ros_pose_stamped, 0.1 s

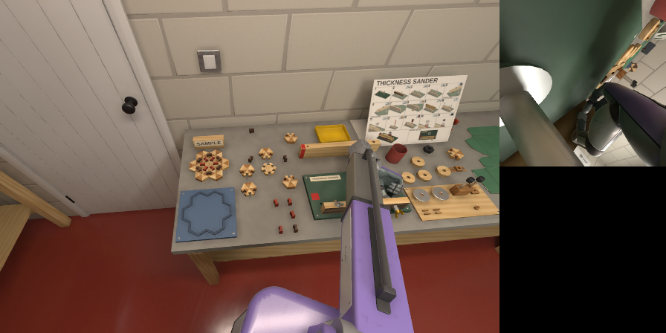R 614 -177 43, -88 -41 -22, 47 -81 -37, 0, tips 18 33 104, 19 61 103, 7 33 74, -8 29 67, -17 31 60. Base. Camera 30 197 826, 57 20 -80, 33 -94 0
pose: {position: {x: 0.6138, y: -0.1773, z: 0.0435}, orientation: {x: 0.715, y: 0.311, z: -0.625, w: 0.017}}
gripper: {position: 0.0000}
thumb: {thumb_x: 0.0181, thumb_y: 0.0334, thumb_z: 0.1041}
index: {index_x: 0.0192, index_y: 0.0611, index_z: 0.1026}
middle: {middle_x: 0.0068, middle_y: 0.0332, middle_z: 0.0744}
ring: {ring_x: -0.0080, ring_y: 0.0290, ring_z: 0.0675}
little: {little_x: -0.0167, little_y: 0.0309, little_z: 0.0595}
base: {forward: 0.0000, left: 0.0000, turn_left: 0.000}

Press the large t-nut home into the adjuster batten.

pose: {position: {x: 0.6027, y: -0.1815, z: 0.0437}, orientation: {x: 0.716, y: 0.308, z: -0.626, w: 0.014}}
thumb: {thumb_x: 0.0178, thumb_y: 0.0355, thumb_z: 0.1023}
index: {index_x: 0.0197, index_y: 0.0553, index_z: 0.1020}
middle: {middle_x: 0.0068, middle_y: 0.0332, middle_z: 0.0746}
ring: {ring_x: -0.0083, ring_y: 0.0295, ring_z: 0.0654}
little: {little_x: -0.0160, little_y: 0.0311, little_z: 0.0610}
base: {forward: -0.0002, left: -0.0001, turn_left: 0.000}
